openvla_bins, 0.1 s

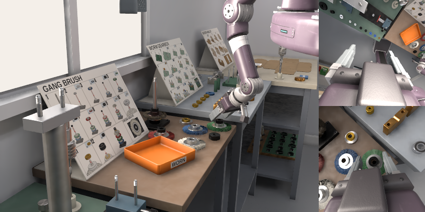R 243 39 1415, -39 50 78, 85 -14 52, 62. L -44 -174 601, -1 96 29, 11 -29 95, 94. Base. Camera 497, 1 -96 -29

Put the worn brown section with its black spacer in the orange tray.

115 123 126 129 120 125 167 128 128 128 128 128 128 255 128 128 128
